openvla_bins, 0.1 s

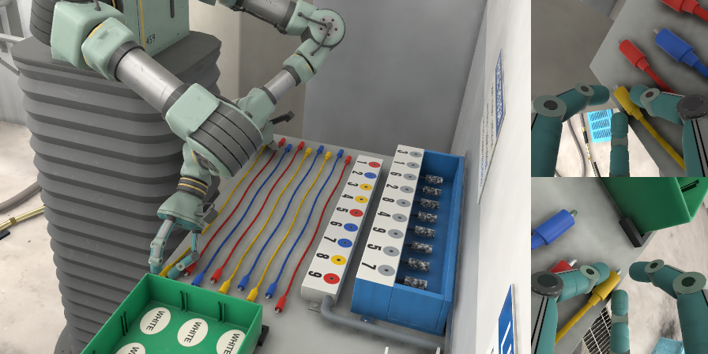R -198 175 1065, -31 91 -26, -92 -36 -18, 24, tips 0 -20 147, 17 9 146, -18 10 147. L -2 -102 1536, 18 19 96, 73 63 -26, 24, tips 0 20 146, 17 -10 147, -18 -10 147. Base. Camera 730, 4 -85 -52

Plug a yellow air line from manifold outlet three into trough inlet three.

129 128 129 125 127 129 51 128 127 128 128 128 128 128 128 128 129 128 128 131 128 127 50 128 128 128 128 128 128 128 128 128 128 128 128
